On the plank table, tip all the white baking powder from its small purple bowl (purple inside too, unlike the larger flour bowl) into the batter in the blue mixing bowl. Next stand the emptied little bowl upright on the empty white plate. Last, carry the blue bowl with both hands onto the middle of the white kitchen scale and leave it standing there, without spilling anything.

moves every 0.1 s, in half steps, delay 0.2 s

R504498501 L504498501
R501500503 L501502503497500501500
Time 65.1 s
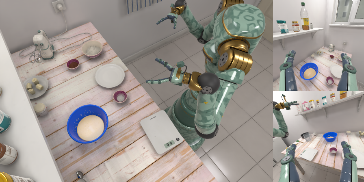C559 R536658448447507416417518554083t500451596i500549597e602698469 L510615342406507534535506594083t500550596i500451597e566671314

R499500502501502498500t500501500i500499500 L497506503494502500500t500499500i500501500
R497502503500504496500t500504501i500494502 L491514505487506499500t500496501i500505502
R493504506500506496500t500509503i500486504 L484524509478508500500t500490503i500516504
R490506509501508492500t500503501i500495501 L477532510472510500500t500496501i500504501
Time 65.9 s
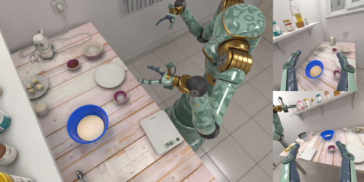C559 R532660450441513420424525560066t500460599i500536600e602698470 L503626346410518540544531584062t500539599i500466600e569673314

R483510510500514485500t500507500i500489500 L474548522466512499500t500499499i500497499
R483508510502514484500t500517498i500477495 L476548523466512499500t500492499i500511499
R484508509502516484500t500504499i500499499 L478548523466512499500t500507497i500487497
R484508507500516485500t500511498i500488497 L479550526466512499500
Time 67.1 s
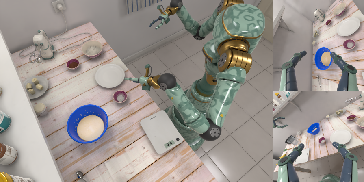C559 R520667454428537441459545579054t500467596i500532597e596695474 L491659362422550537561575527041t500527597i500474597e567668311

R490506503500516485500t500514498i500480497 L504548532466512499500i500501500
R491506501500516483500t500503500i500496500 L507546531466512499500t500497499i500507499
R493504501502514484500t500502500i500499500 L507544531466512499500t500486497i500523494
R495504502502514486500 L503544529466512499500t500496499i500505499
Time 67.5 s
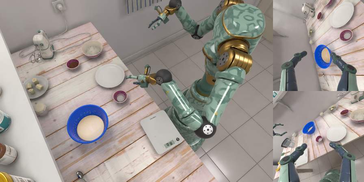C559 R517668455427547450474548583035t500476596i500522596e593694475 L491670369425560530563578501044t500528597i500473597e563668313

R496504500500514485500t500501500i500502500 L499546530466512499500t500486497i500516495
R498504499500514483500 L493548527466512499500t500502501i500492502
R500504500500514483500t500501500i500499500 L490548526466514499500t500501501i500494502
R501502498502512486500t500503500i500494500 L490548526464514498500
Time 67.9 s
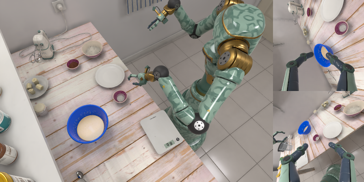C559 R515670455429557459491550586038t500475596i500524597e588693475 L490682376428567519562574472016t500516595i500489594e557672320

R503502499501512487500t500508499i500487498 L488548525466512499500
R504502500500510489500t500501500i500500501 L488544525468510500500
R505502498501508492500t500498500i500503500 L491538522472510500500
R505500498500506494500i500507501 L493530517478508500500
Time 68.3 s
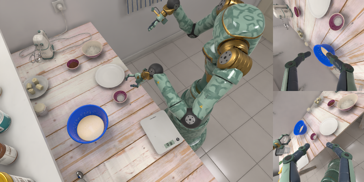C559 R515671455432564465504550586025t500480596i500517596e585692474 L487693381430571508558563448029t500520596i500480596e553676327

L496520511485506500500
R503500499501502498500 L500510506
R502500501
L503498499500500500500
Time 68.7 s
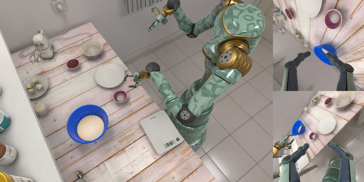C559 R516671455433567468508550586036t500476596i500523597e584691474 L486698384430572502556556439029t500520596i500480596e551677331

hold
L502498501
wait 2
R504498500
hold
R504498500
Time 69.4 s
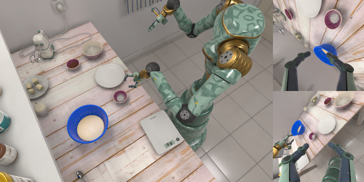C559 R516671455433567468508550586036t500476596i500523597e584691474 L486698384430572502556556439029t500520596i500480596e551677331

hold
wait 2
R502506501e495510491 L503506499e500512504
R502518501e494522489 L503518499e503528508
R502530501e495534491 L502532501e503544510
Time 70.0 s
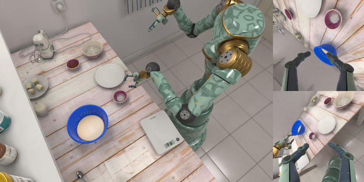C559 R516671455433567468508550586036t500476596i500523597e584691474 L486698384430572502556556439029t500520596i500480596e551677331

R502542501e497542492 L502542501e503550510
R503552499e502548490 L503550499e505556509
R504550500e501548492 L503548499e505554509
R504542501e497544497 L502542501e501550507
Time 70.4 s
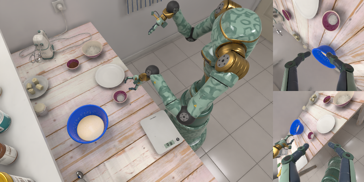C559 R516678455433567468508550586036t500476596i500523597e584699472 L485705384430572502556556439029t500520596i500480596e552685332

R502538501e494542498 L502540501e500546506
R503538499e495542496 L503540499e500546504
R503540499e495542496 L503540499e500546504
R502540501e494542498 L504538501e500548506
